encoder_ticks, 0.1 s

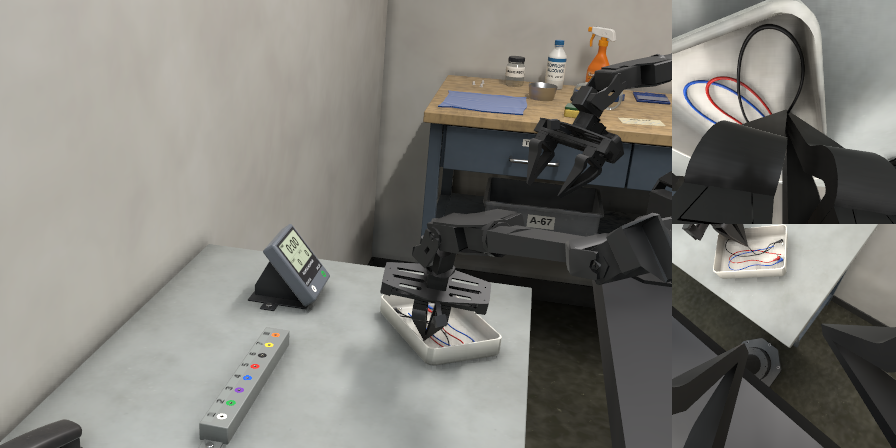R joints 37 -30 130 8 46 164, 297 -267 1031, 39 42 -82, 75 -66 2, 66. L joints 47 44 61 11 56 -44, 451 1 869, 12 -35 -93, 99 7 10, 0. Camera 350 1075 1440, 21 -91 -36, -97 -24 4
2467,1708,3525,2141,2573,3913,66,2585,2548,2740,2170,2680,1542,0

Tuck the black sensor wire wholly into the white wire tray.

2467,1708,3525,2141,2573,3913,66,2619,2546,2744,2060,2655,1657,0
